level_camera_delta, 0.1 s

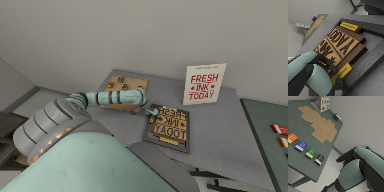R 569 306 -5, 0 100 0, 90 0 -44, 53, tips 12 -5 105, 13 84 105, 5 36 62. L 43 570 273, 0 100 0, -96 0 28, 6, tips 15 -26 90, 15 -52 92, 5 -37 55. Base. Head 35 50. Camera 1472, -2 78 62, 100 2 0

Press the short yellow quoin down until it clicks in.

R500500500500500500501t501500501i500500500m500500500 L500500500500500500504t500503500i500497500m500500500 B500500500 E500500
